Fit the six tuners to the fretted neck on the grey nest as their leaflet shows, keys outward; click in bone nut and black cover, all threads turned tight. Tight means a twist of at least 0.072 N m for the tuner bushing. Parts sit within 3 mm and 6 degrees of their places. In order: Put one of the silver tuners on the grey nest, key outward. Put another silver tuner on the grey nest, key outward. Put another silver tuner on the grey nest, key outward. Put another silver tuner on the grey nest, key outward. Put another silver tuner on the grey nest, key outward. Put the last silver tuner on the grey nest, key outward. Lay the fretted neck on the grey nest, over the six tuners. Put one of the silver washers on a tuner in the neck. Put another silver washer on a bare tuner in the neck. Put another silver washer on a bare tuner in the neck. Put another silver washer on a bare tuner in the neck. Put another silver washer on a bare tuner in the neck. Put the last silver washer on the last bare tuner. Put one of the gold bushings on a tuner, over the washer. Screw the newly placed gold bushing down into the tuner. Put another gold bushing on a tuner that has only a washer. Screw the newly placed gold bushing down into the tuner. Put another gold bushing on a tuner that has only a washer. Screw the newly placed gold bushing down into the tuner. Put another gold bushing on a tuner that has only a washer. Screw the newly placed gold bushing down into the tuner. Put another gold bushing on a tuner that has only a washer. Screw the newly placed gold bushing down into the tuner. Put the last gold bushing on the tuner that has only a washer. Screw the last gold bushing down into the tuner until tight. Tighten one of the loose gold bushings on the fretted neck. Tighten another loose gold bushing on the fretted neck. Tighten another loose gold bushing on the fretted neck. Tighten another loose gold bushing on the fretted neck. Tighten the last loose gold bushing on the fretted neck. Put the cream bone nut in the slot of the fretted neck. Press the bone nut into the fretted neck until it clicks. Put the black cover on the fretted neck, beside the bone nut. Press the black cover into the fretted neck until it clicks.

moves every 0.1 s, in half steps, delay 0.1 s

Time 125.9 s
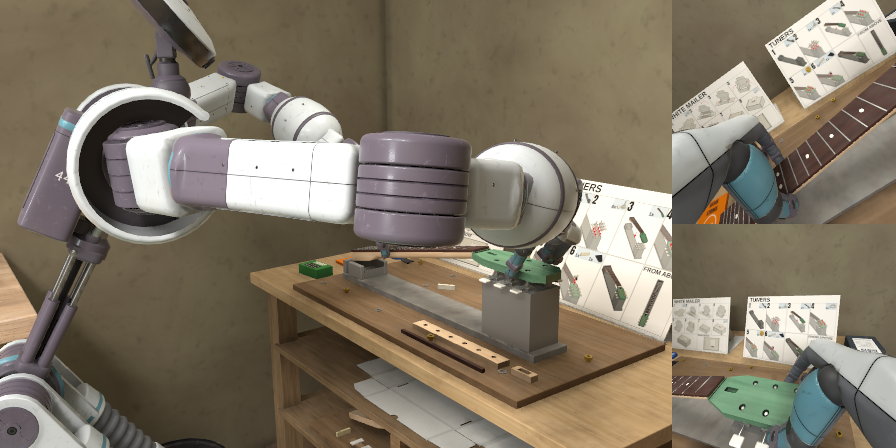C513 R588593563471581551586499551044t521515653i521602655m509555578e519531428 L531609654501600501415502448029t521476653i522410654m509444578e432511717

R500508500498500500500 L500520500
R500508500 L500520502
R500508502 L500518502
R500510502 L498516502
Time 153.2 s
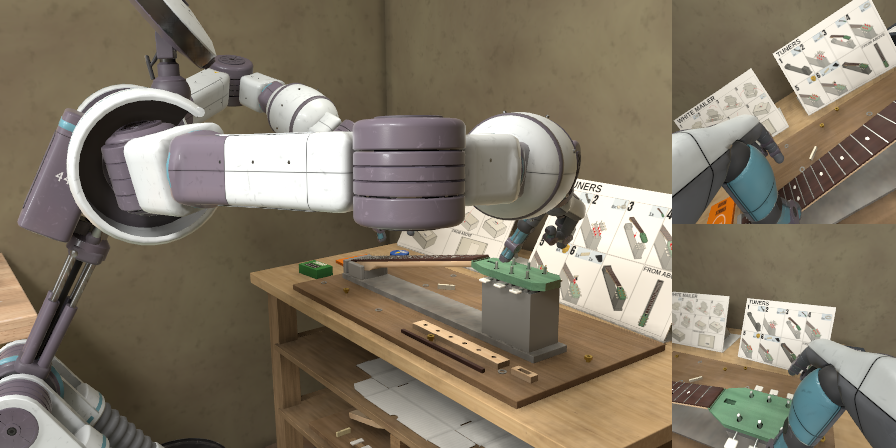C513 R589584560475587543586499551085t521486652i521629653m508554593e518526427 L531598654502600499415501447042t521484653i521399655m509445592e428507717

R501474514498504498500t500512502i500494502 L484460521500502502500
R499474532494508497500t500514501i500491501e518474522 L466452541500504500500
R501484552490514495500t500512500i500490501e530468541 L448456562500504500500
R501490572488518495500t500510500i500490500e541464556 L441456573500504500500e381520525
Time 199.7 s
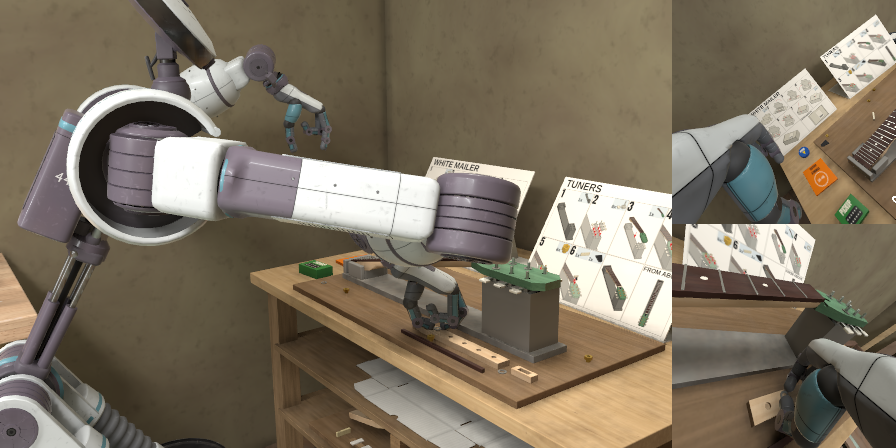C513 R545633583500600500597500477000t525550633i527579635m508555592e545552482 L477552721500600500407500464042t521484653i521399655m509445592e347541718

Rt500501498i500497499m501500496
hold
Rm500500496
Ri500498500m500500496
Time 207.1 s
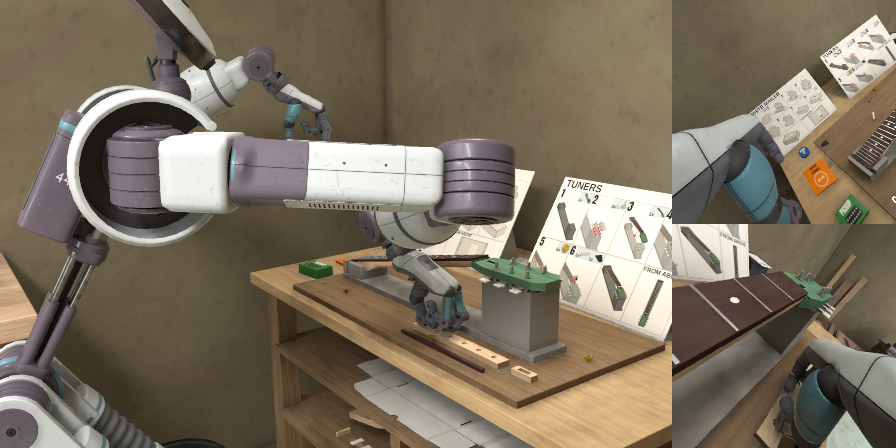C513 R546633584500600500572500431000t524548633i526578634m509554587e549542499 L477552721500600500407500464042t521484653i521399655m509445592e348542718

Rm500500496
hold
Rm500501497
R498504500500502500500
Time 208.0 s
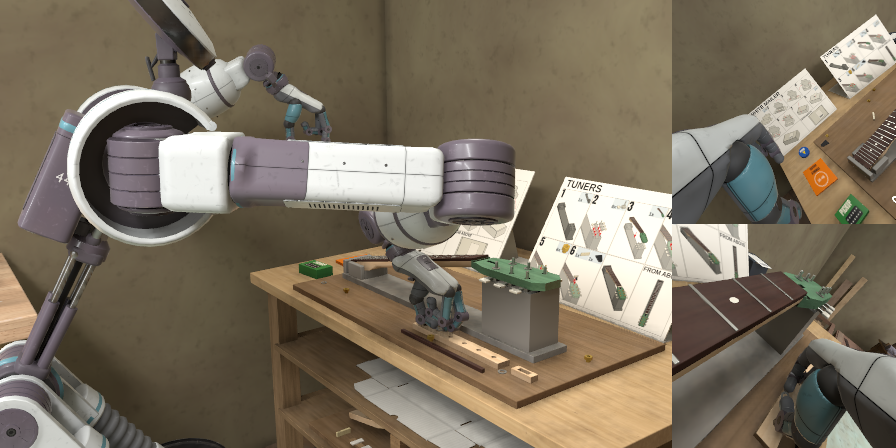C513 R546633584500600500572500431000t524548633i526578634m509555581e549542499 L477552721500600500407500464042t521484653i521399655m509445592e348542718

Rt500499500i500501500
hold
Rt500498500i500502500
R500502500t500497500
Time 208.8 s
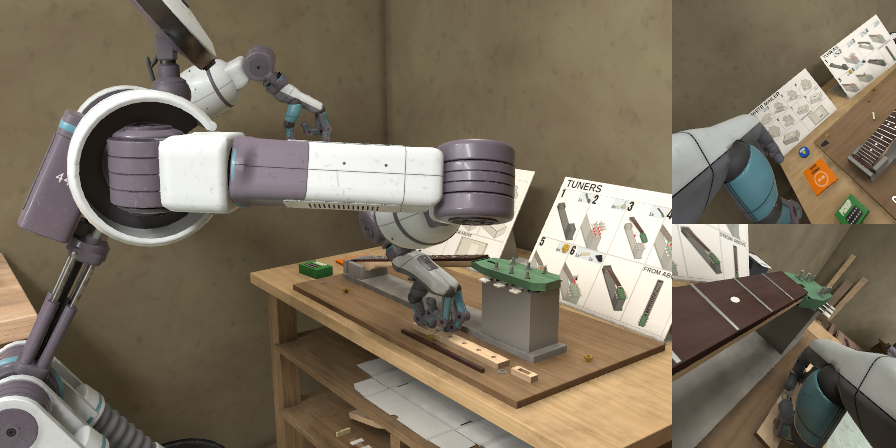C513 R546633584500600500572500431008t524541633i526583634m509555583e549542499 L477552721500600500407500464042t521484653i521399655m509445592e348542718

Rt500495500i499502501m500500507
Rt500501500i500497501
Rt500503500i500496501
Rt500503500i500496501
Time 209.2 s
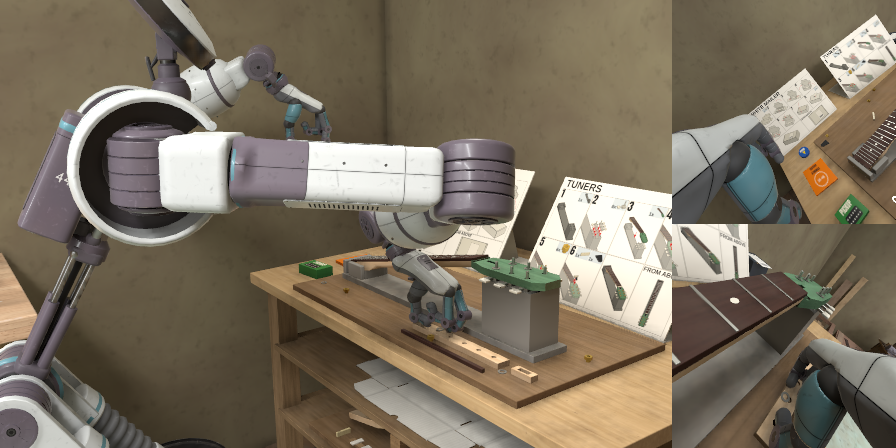C513 R546633584500600500572500431019t524531633i525587634m509554592e549542499 L477552721500600500407500464042t521484653i521399655m509445592e348542718

R498492502t500499500i500500501
R498472502t500500499i500499500m500500499e500482500
R496460496t500502499i500497499m500499496e501472492
R491466487e501466486
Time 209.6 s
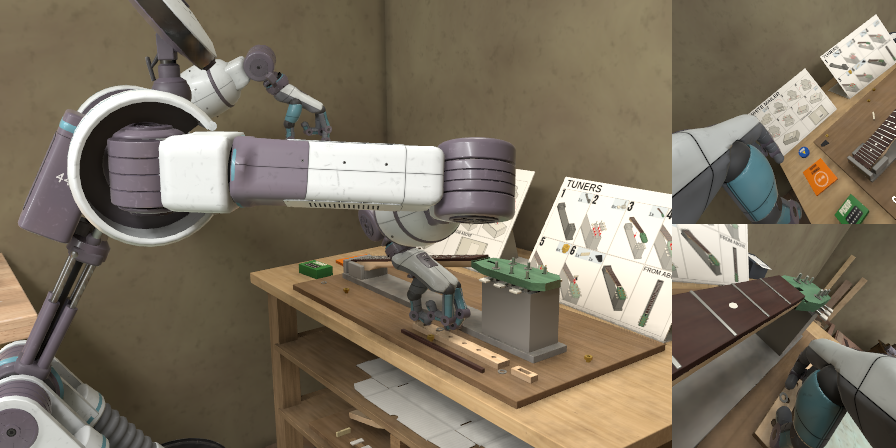C513 R546630584500600500572500431016t524533633i525585635m509554593e549541499 L478552721500600500407500464042t521484653i521399655m509445592e348541718

R487484485t500501501i500498501m500500502e501472492
Ri500499500m500501503
R498500498t500499501m500501503
hold
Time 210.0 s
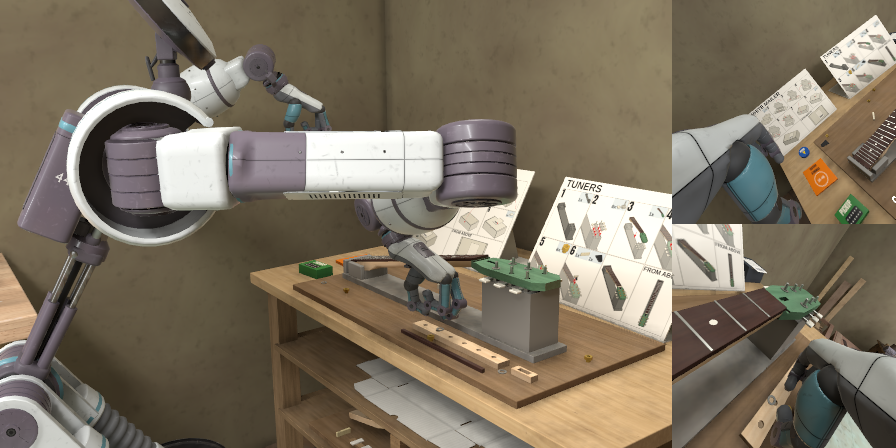C513 R544625582500600500573500431013t524535633i526582635m509554592e549535497 L477552720500600500407500464042t521484653i521399655m509445592e348541718

Ri500500501
R500498500500506500500t500503500i500497501e501488506
R502498500500518500500t500501499i500499500e500480520
R504498500500528500500t500504499i500497499m500500497e502478524
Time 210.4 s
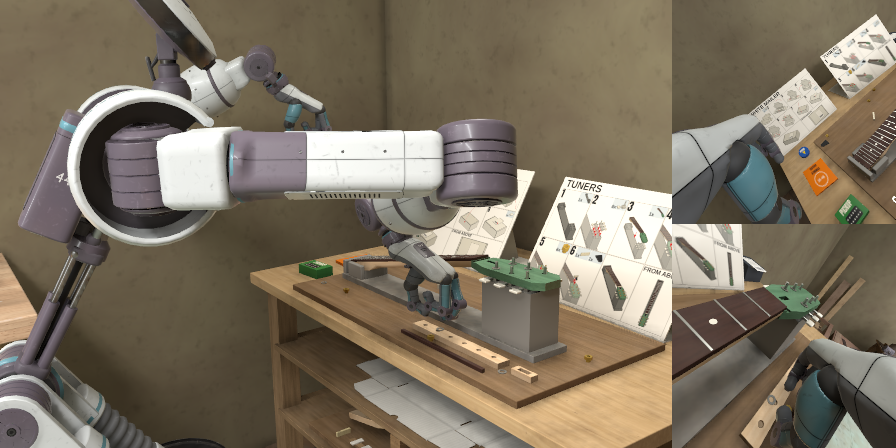C513 R544626581500600500571500430013t524535634i526581636m509554593e549535498 L478552721500600500407500464042t521484653i521399655m509445592e348542718

R502498502500530500500t500502500i500498500m500499500e502480524
R500502500498524502500t500499500i500499500m500500501
Rt500501499i500498499m500500499e499492514
Rt500501500i500499500m500500501
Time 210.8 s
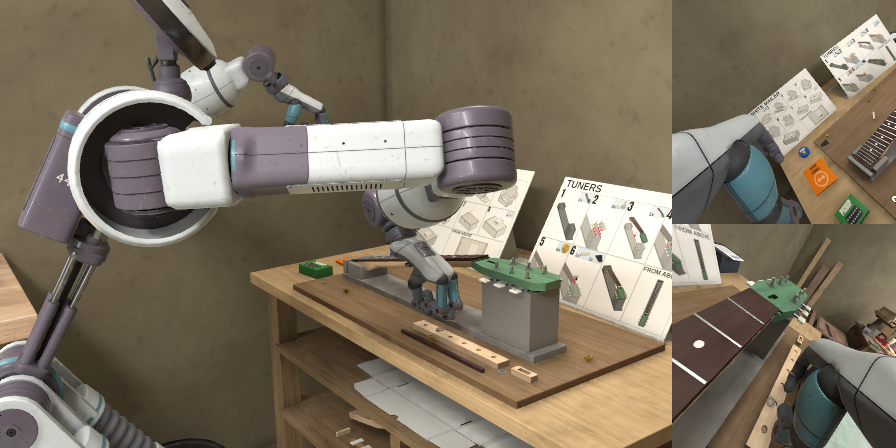C513 R545625582500600500556500417009t524537633i526578635m509554592e549531502 L478552721500600500407500464042t521484653i521399655m509445592e348542718

R500498500t501500500i500499500m500500501
Rt500502499i500497499m500500498
Rt500499500i500500501m500501500
R502502502t500502500i500499500m500500499
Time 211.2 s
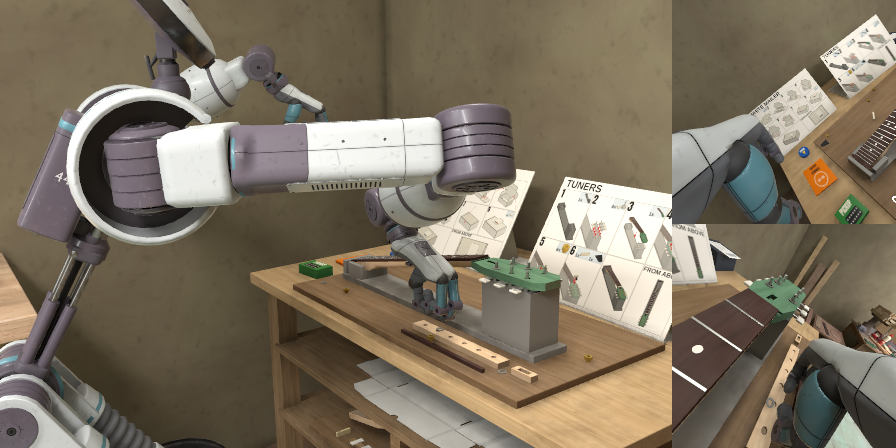C513 R545625582499600500555500417007t525538632i526577635m509554592e549531503 L477552721500600500407500464042t521484653i521399655m509445592e347541718

R508514505t500501501i500502501m500500502
R513526507i500501500
R511528507
R506522505
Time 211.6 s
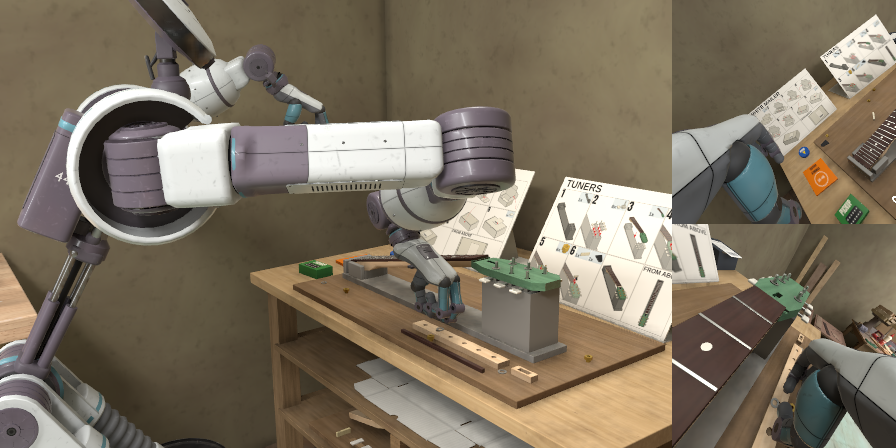C513 R546628582499600500555500417006t524539633i526577635m509554593e549532504 L477552721500600500407500464042t521484653i521399655m509445592e347541718

R502520502
R500518500
hold
hold
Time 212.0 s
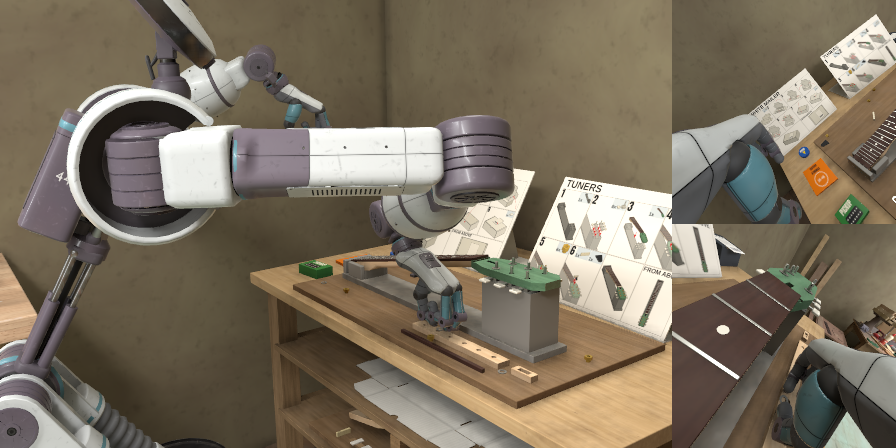C513 R547632583499600499556500417006t524539633i526577635m509554593e549535505 L478552721500600500407500464042t521484653i521399655m509445592e347541718

R500502500t500501500i500499500
Rt499505500i500495500
hold
Rt500504500i501496500
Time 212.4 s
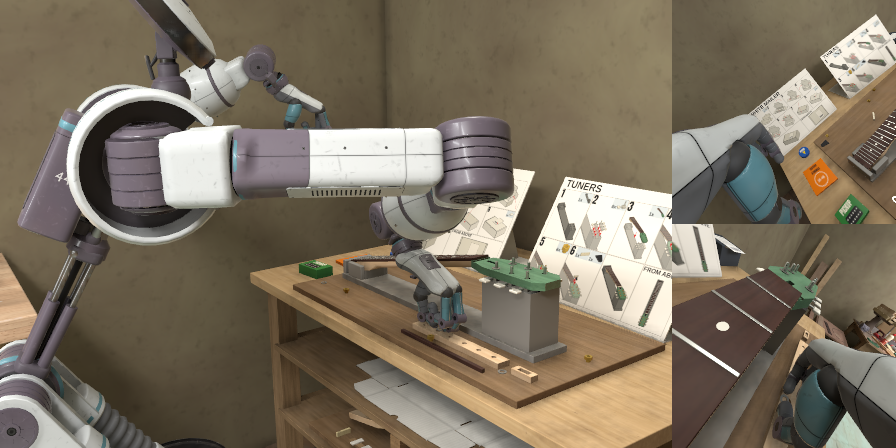C513 R547633583500600500556500417002t524542633i527574635m509554593e549535505 L478552721500600500407500464042t521484653i521399655m509445592e347541718

Rt500503500i500496500
Rt501499500i500499500
Rt501501498i501498499m500500498
Rt501503497i501497498m500499496
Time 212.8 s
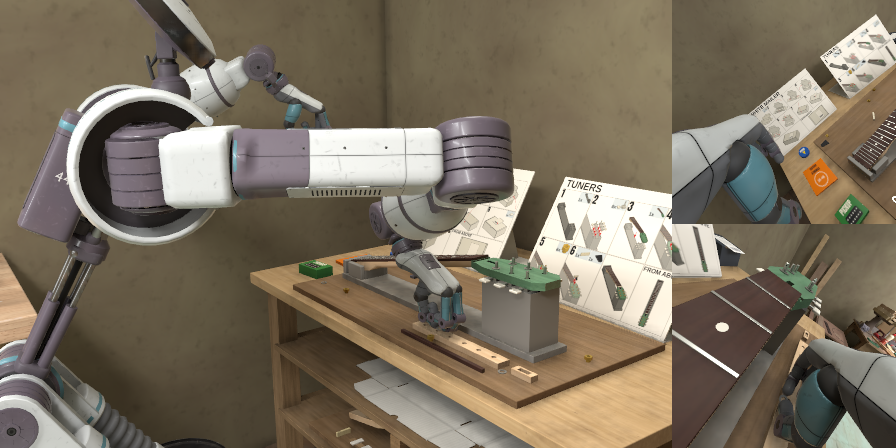C513 R547633583500600500556500417000t524543634i527572635m509554593e549535505 L477552721500600500407500464042t521484653i521399655m509445592e347541718

Rt500503498
Rt500504499i500496499m500500496
Rm500500496
Rm500500496
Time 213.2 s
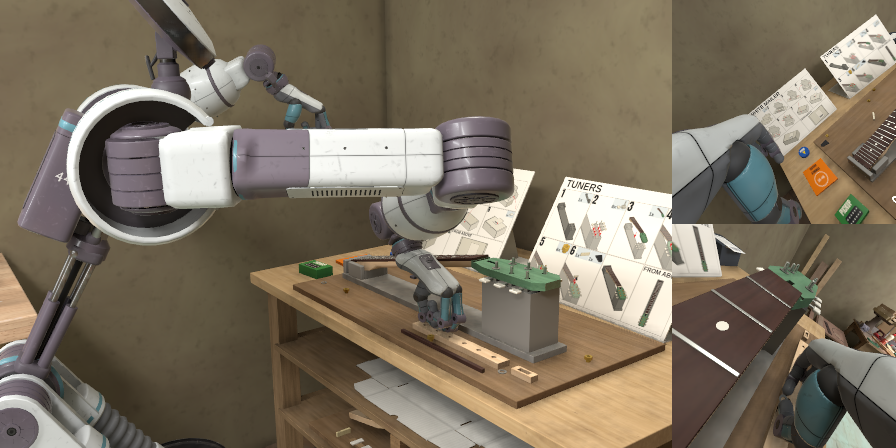C513 R547633583500600500556500417000t524543633i527572635m509554588e549536505 L478552721500600500407500464042t521484653i521399655m509445592e347541718

Rm500500496
R500500500
R500496500m500500496
R500490500e500490502
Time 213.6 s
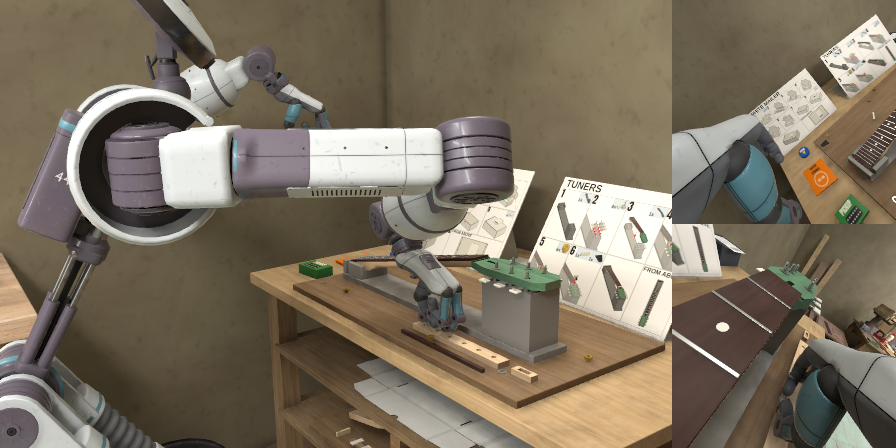C513 R547632583500600500556500417000t524543633i527572635m509554583e549535505 L478552721500600500407500464042t521484653i521399655m509445592e347541718

R500486500i501497498m500501497e500486502
R500486500t500502499i500498499m500502499
R500492500m500501502
Rm500500504
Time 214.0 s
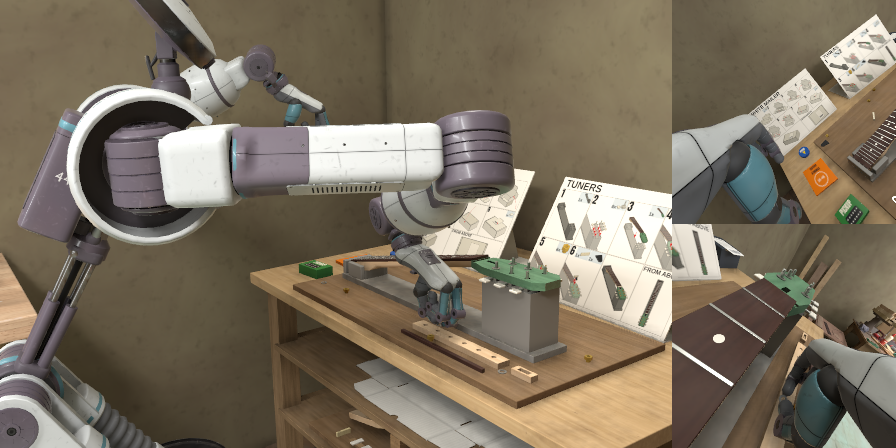C513 R547630583500600500556500417000t524543633i527572635m509555580e549533505 L477552721500600500407500464042t521484653i521399655m509445592e347541718

R500500500
hold
R500496500
R500474500m500500501
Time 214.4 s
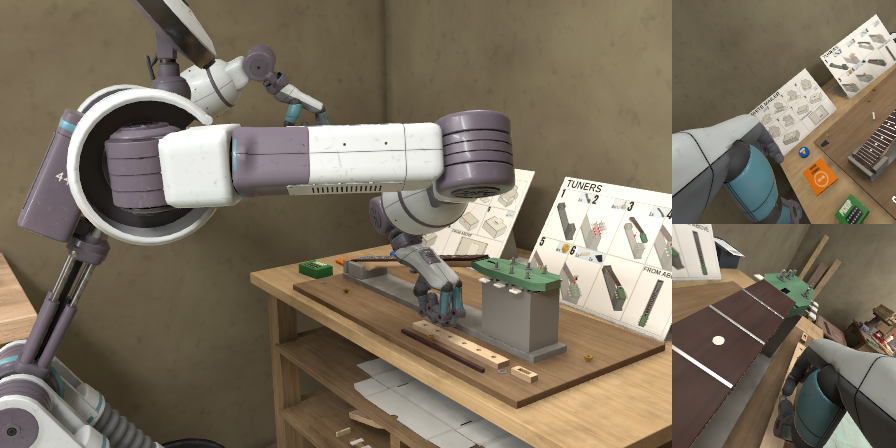C513 R547630583499600500556500417000t524543633i527572635m509555584e549533505 L478552721500600500407500464042t521484653i521399655m509445592e347541718

R500448500e498464496
R500424500e496424500
R502408500e489386509
R502400500500492500500e484382501 Le502498500
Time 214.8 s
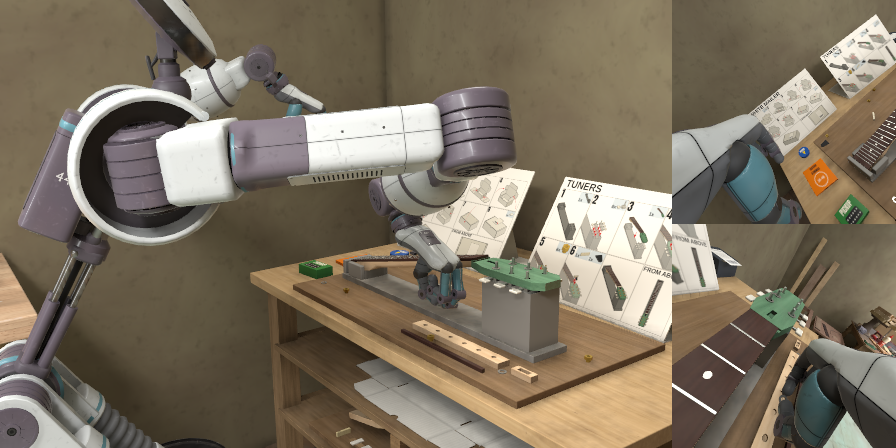C513 R547618583500600500556500417000t524543633i527572635m509555584e549525504 L478552720500600500407500464042t521484653i521399655m509445592e347541718

R504398498500482500500e482404478
R517406490500468502500e482432450
R536414479498456502500e480444428
R559438465500448500500m500500499e476456407
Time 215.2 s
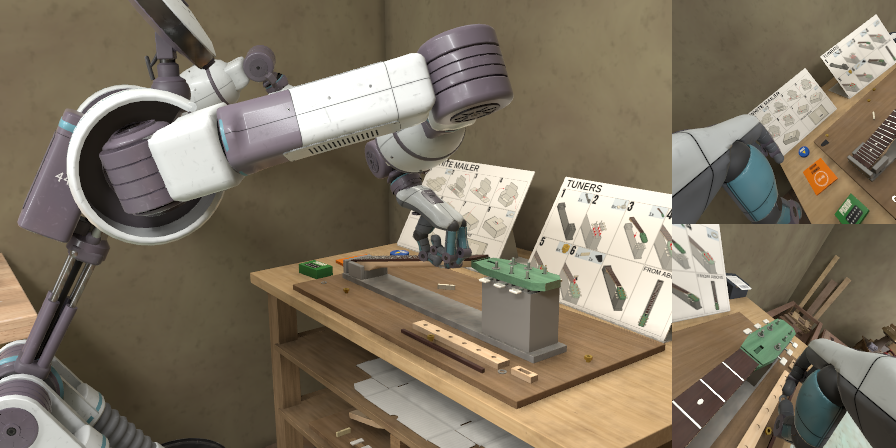C513 R550597582500600500569500428000t524543633i527572635m509555584e545504499 L477552721500600500407500464042t521484653i521399655m509445592e347541718

R574466457500446500500t501503499i501497499
R585486452500446500500i501497498m500500498e479512384
R587502452502446500500t501504498i501496498m500500497e477530381
R583510453502448500500t500504498m500500497
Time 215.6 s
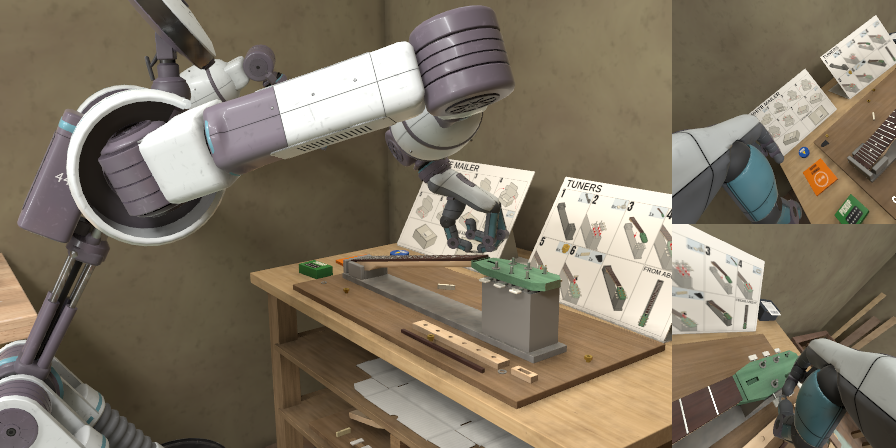C513 R565590573499600499592500461000t524543633i527572635m509555583e540500478 L477552721500600500407500464042t521484653i521399655m509445592e347542718

R572510458502450498500t500505498m500501497
R549514470502462498500
R528518484502474498500
R512514495
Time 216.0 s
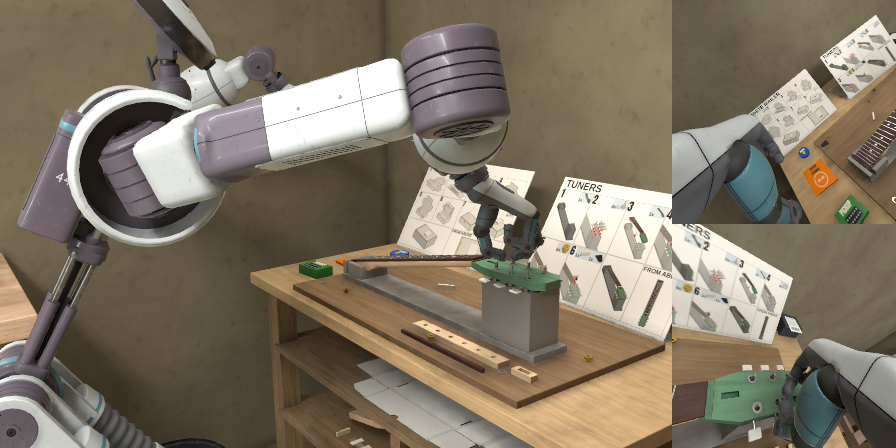C513 R578592565500600499600500492000t524543633i527572635m509556579e535505459 L478552720500600500407500464042t521484653i521399655m509445592e348542718

R504506498502496500500
Rt500504498
Rt500502499i500497499m500499501
Rm500499503
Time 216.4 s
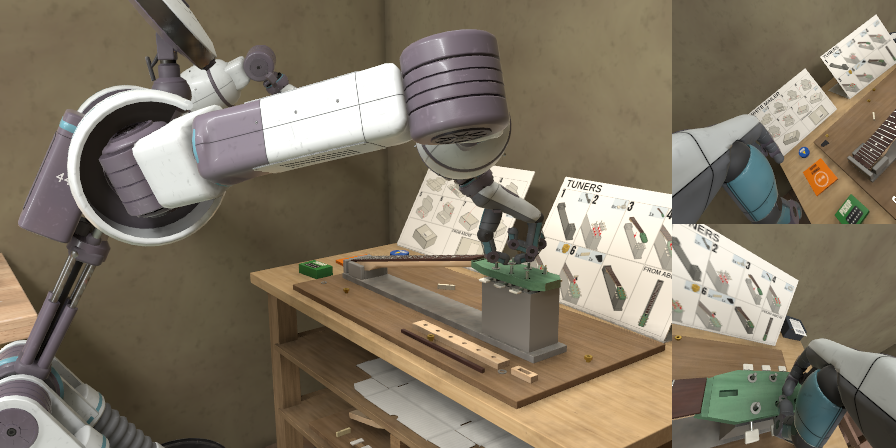C513 R579593565500600499600500496000t524543633i527572635m509556579e534507456 L478552721500600500407500464042t521484653i521399655m509445592e348542718

R500502500m500499504
R500504502m500500504
hold
R500504500
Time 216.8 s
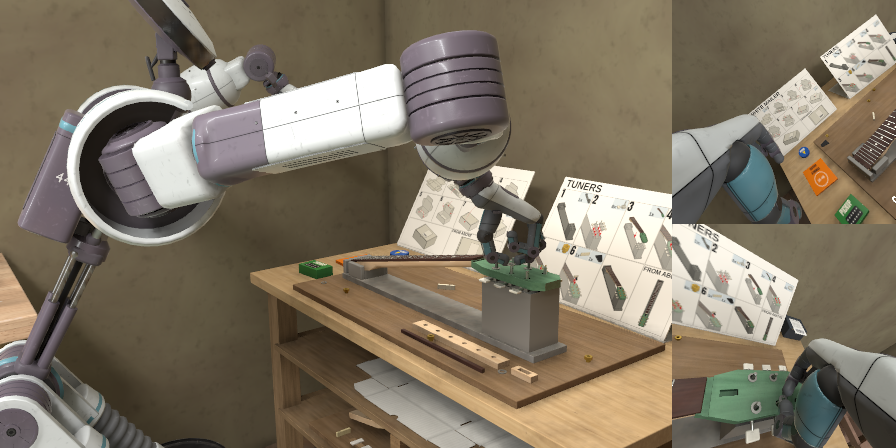C513 R579594565500600500600500495000t524543633i527572636m509555584e534507456 L478552721500600500407500464042t521484653i521399655m509445592e348542718

R500506500
R500508500
R500508500e500496500
R500510500
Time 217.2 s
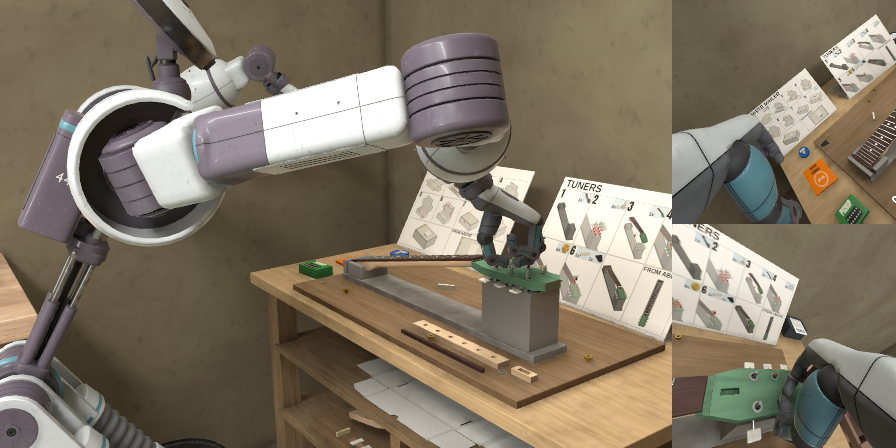C513 R579595565500600500600500495000t524543633i527572636m509555584e535508457 L478552721500600500407500464042t521484653i521399655m509445592e348542718

R500510500
R500510500
R500508500
R500508500
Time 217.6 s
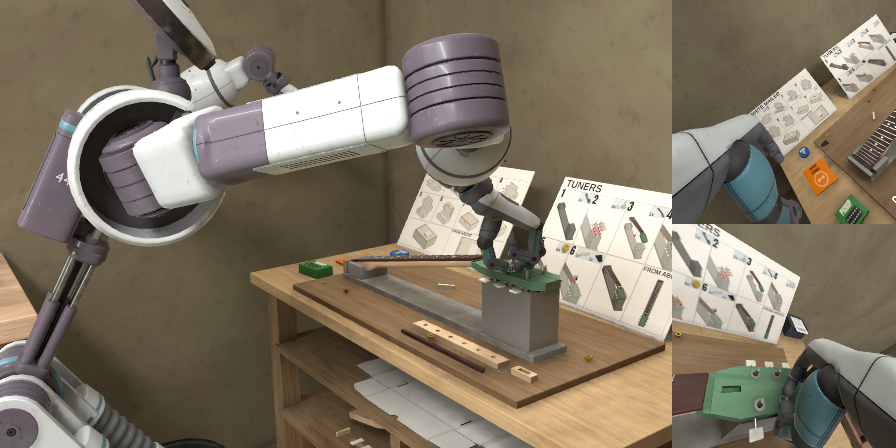C513 R579597565500600499600500495000t524543633i527572636m509555584e535508457 L478552721500600500407500464042t521484653i521399655m509445592e348542718

R500506500
hold
hold
R500502500500502500500t500501499i500499499
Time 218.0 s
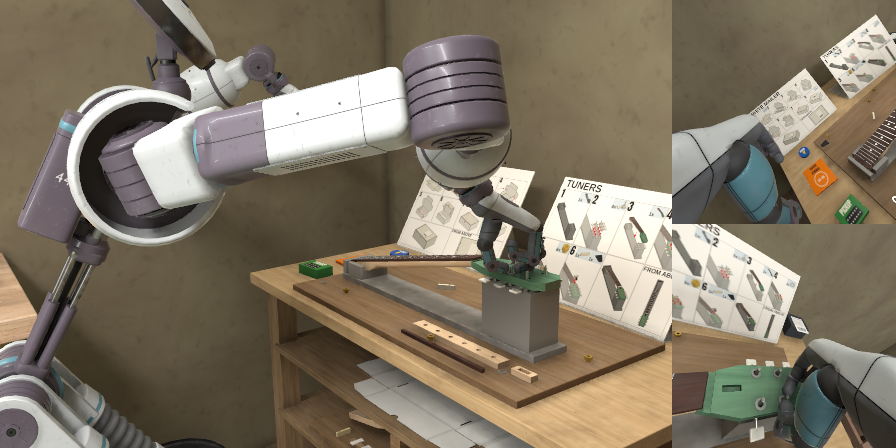C513 R579598565500600500600500495000t524543634i527571635m509555584e535509457 L477552721500600500407500464042t521484653i521399655m509445592e348542718

Rt499500500i500499500
Rt500499500i500501500
R500498500500498500500
R500474500
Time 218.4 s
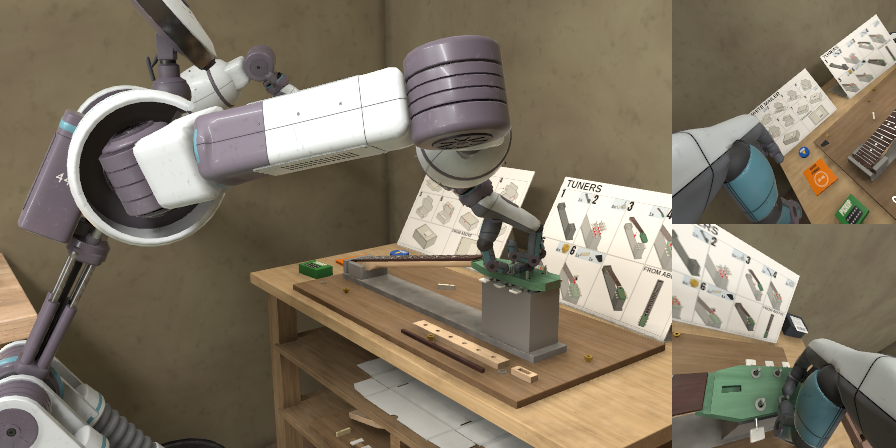C513 R579598565500600500600500494001t524542633i527572635m509555584e535509457 L478552721500600500407500464042t521484653i521399655m509445592e348542718

R498446502t500498500i499503500m500500501e491476493
R491430511500498500500t500495500i499506500m500499504e490464499
R480432524500494500500t500492500i499509500m500499506e493464507
R461462549500490500500t500495500m500500506e507476533
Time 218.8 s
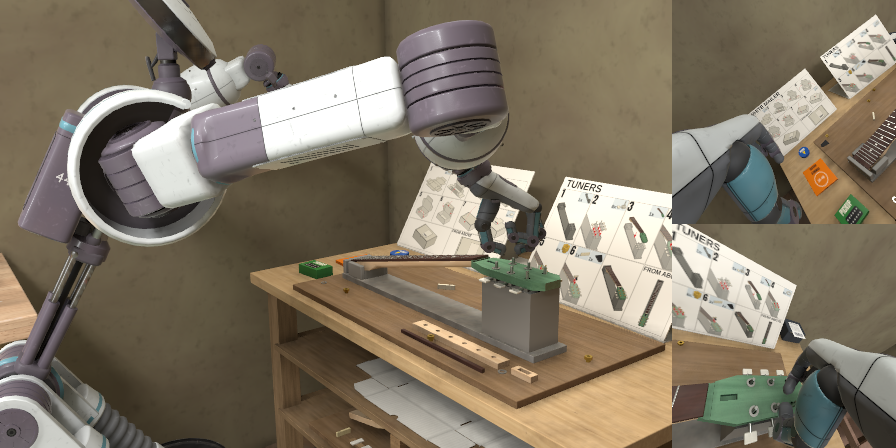C513 R578587566500600500600500496007t524538633i526577635m509554587e534504456 L478552720500600500407500464042t521484653i521399655m509445592e348542718

R445498569500486500500e519488554
R438524581500480500500m500500502e524496562
R436530583500474502500e524504564
R436530581500470502500e523508560
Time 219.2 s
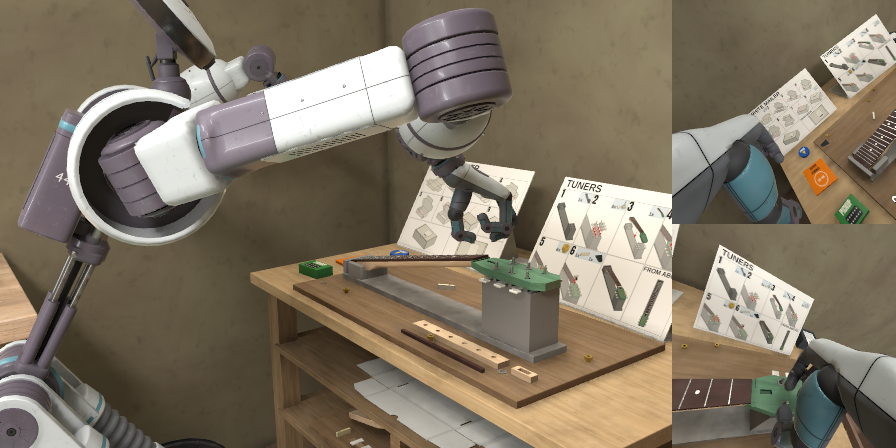C513 R567587581500600500600500509013t524535633i526582635m509554592e537501466 L478552721500600500407500464042t521484653i521399655m509445592e348541718

R435530578500466500500e521510558
R435532578502464500500e519510560
R434532580502464502500e516508562
R436530583502464502500e516512564
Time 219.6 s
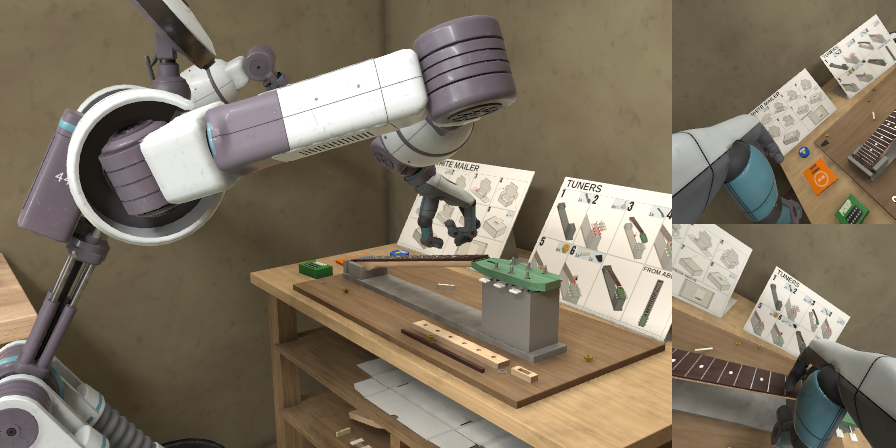C513 R553593598500600499594500533013t524535633i526582635m509554592e541502479 L478552720500600500407500464042t521484653i521399655m509445592e348541718

R434532580502466500500e516518568
R436528581502466500500e514514568
R434532580502464502500e512518571
R436530581502464502500e510522571
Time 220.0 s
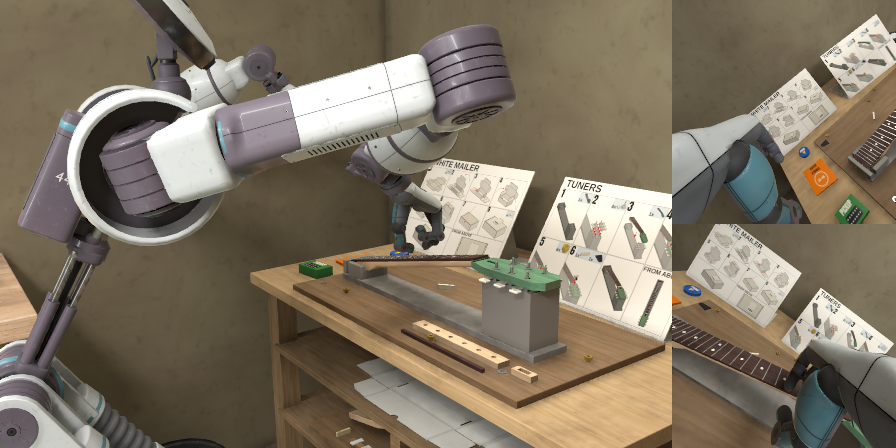C513 R539600616500600499583501556013t524535633i526582635m509554592e545504494 L478552721500600500407500464042t521484653i521399655m509445592e348541718

R436530581502464500500e507524573
R436532581502464500500e505524573
R436530583502464500500e503522573
R434530582502464502500e499520576
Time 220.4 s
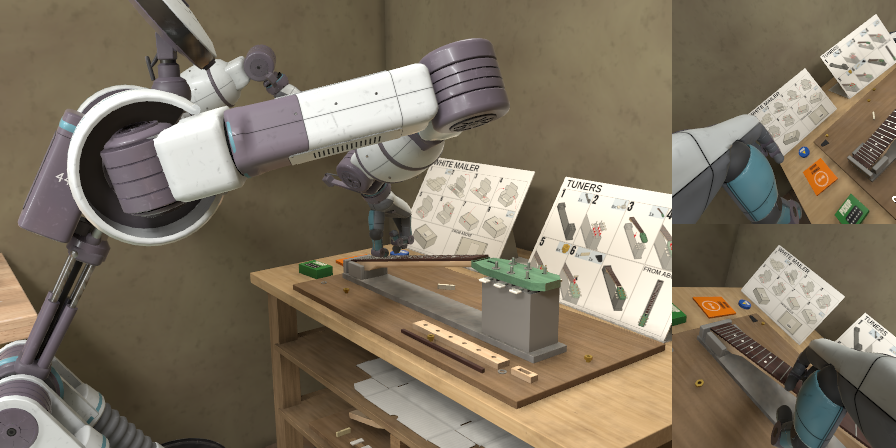C513 R525606633500600499565501576013t524535633i526582635m509554592e546508511 L478552721500600500407500464042t521484653i521399655m509445592e348541718

R436530581502464502500e497520576
R436532581502464500500e493528578
R436530581502464500500e491526576
R436528583502466502500e487520577
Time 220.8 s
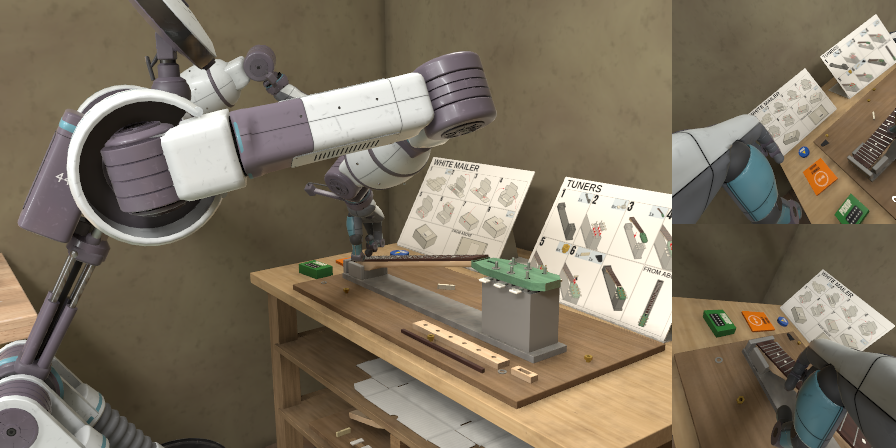C513 R511613650500600499543501590013t524535633i526582635m509554592e545513528 L478552721500600500407500464042t521484653i521399655m509445592e348541718

R436532581502466502500e483522579
R438530581502468500500e476520584
R441530579502472500500e475522580
R448532566502478500500e476524570
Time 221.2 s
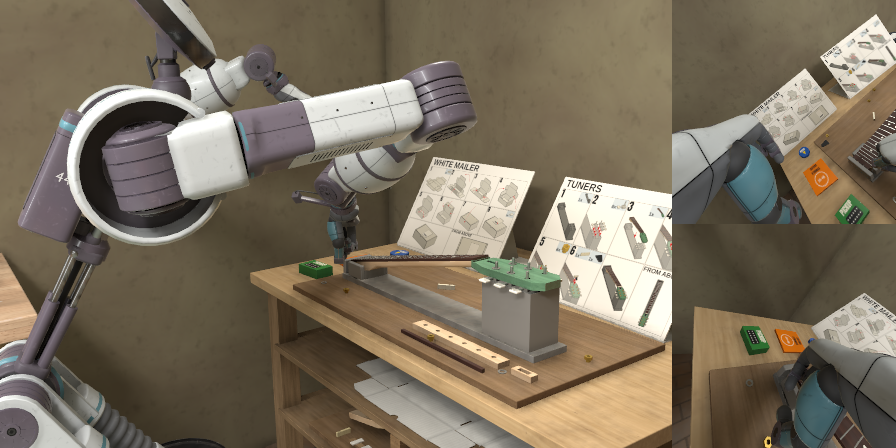C513 R498619668500600499520501598013t524535633i526582635m509554592e541516547 L478552721500600500407500464042t521484653i521399655m509445592e348541718

R461532551504482500500e481524551
R479538528502488500500
R495538510502494500500
R502526500
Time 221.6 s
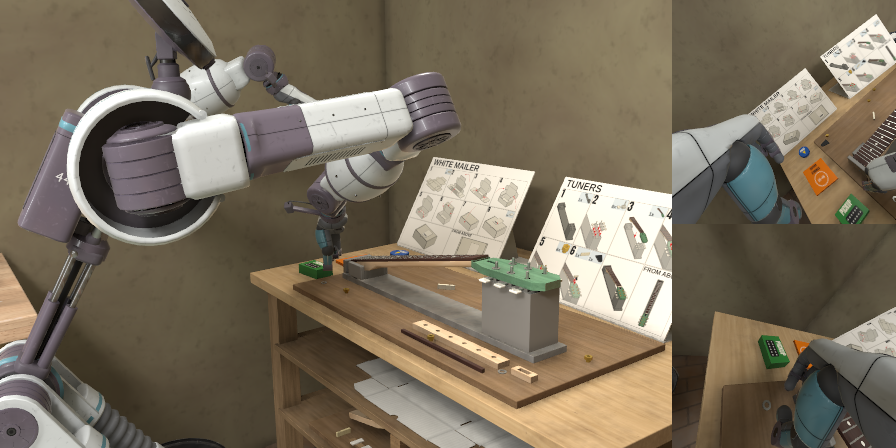C513 R490626677501600499508501600013t524535633i526582635m509554592e536521559 L477552721500600500407500464042t521484653i521399655m509445592e348541718

hold
hold
hold
hold
